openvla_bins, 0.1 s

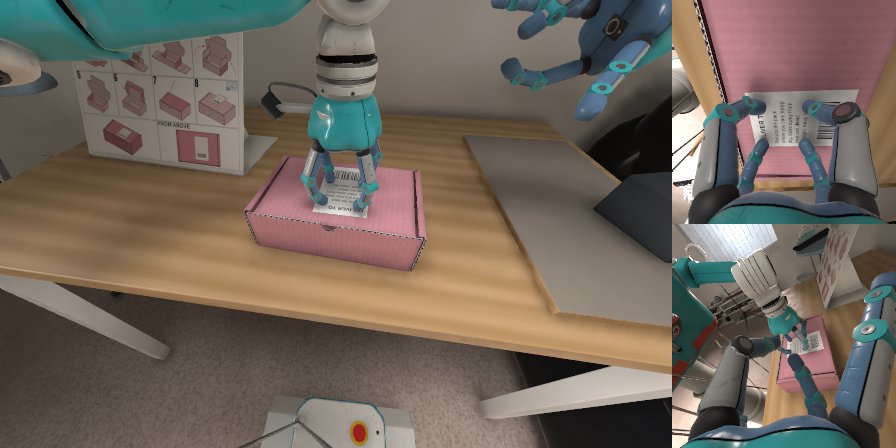R 185 -174 220, -98 14 15, 20 42 89, 17, tips 0 -15 123, 96 0 108, 0 15 123, -94 0 110. L 11 -51 324, 0 69 73, -55 -61 58, 56, tips 0 35 123, 34 0 123, 0 -35 123, -34 0 123. Base. Head 5 46. Camera 1026, 0 -69 -72

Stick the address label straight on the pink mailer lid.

128 128 128 128 128 128 35 128 128 128 128 128 128 128 128 128 128 128 128 129 125 132 128 128 128 115 128 128 128 128 128 128 128 128 128 128 128 128 128 128 128 128 128
